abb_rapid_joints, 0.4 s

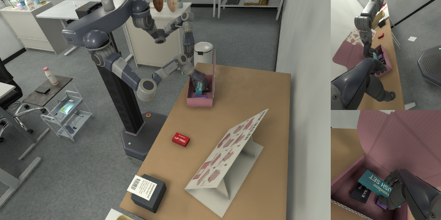R joints 7 63 -89 82 29 -70 67, 508 76 860, 0 0 -100, 97 26 0, 35, tips 16 22 124, 21 72 125, 4 71 125, -13 71 122, -28 69 109. L joints 89 45 -66 111 85 -104 -56, 342 291 952, 0 0 -100, -34 94 0, 68, tips 15 -5 125, 20 -88 125, 4 -88 125, -12 -88 121, -27 -90 109. Torso joints 590. Base. Camera 819 -859 1694, -38 58 -72, 90 42 -13
T_ROB_R: MoveAbsJ [7.5,62.7,-89.1,82.4,29.2,-70.2,67.0], vmax, fine, tool0;
T_ROB_R: g_MoveTo 34.9;
T_ROB_R: Set_thumb [15.7,21.7,124.0];
T_ROB_R: Set_index [21.0,71.8,125.1];
T_ROB_R: Set_middle [3.7,71.4,124.7];
T_ROB_R: Set_ring [-12.7,70.6,121.7];
T_ROB_R: Set_little [-27.6,68.9,109.0];
T_ROB_L: MoveAbsJ [88.8,44.7,-65.7,111.0,84.6,-104.0,-55.6], vmax, fine, tool0;
T_ROB_L: g_MoveTo 67.6;
T_ROB_L: Set_thumb [15.2,-5.3,124.7];
T_ROB_L: Set_index [20.5,-87.8,125.4];
T_ROB_L: Set_middle [4.1,-88.0,125.4];
T_ROB_L: Set_ring [-12.0,-88.2,121.4];
T_ROB_L: Set_little [-27.1,-90.4,108.8];
Set_torso [590.1];
Set_base [0.0,0.0,0.0];

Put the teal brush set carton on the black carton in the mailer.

T_ROB_R: MoveAbsJ [7.0,58.9,-92.3,77.9,25.2,-64.7,68.9], vmax, fine, tool0;
T_ROB_R: g_MoveTo 19.9;
T_ROB_R: Set_thumb [14.9,34.8,121.1];
T_ROB_R: Set_index [20.9,64.7,123.2];
T_ROB_R: Set_middle [3.8,67.5,123.7];
T_ROB_R: Set_ring [-12.5,68.0,121.2];
T_ROB_R: Set_little [-27.7,69.5,109.0];
T_ROB_L: MoveAbsJ [88.8,44.7,-65.7,111.0,84.5,-104.0,-55.7], vmax, fine, tool0;
T_ROB_L: g_MoveTo 67.8;
T_ROB_L: Set_thumb [15.1,-4.7,124.7];
T_ROB_L: Set_index [20.4,-87.7,125.3];
T_ROB_L: Set_middle [4.2,-88.2,125.4];
T_ROB_L: Set_ring [-12.0,-87.9,121.4];
T_ROB_L: Set_little [-27.2,-90.9,108.6];
